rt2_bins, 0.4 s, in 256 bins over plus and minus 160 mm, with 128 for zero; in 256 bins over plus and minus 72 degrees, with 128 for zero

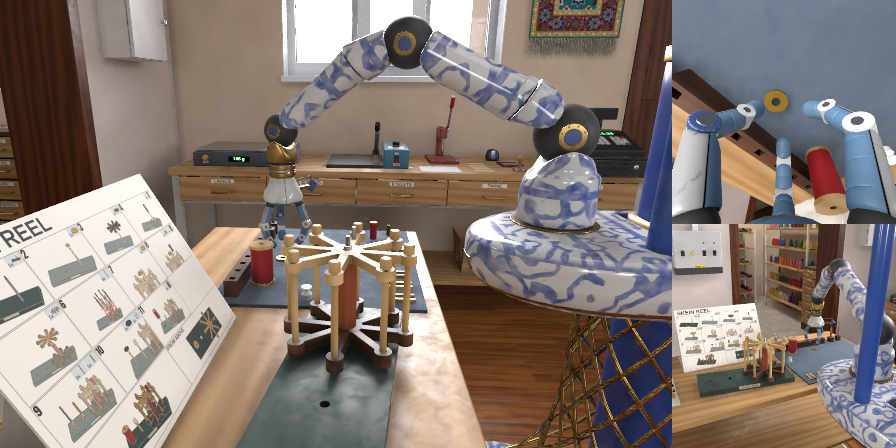R 616 -126 63, 0 0 -100, -33 94 0, 47, tips 0 -32 146, 27 16 147, -27 15 146. Base. Camera 419 904 405, 7 -96 -28, -100 -7 0

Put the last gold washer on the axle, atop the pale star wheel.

0 133 121 116 128 128 128 171 128 128 128 128 128 128 128 128 128 128 128 128
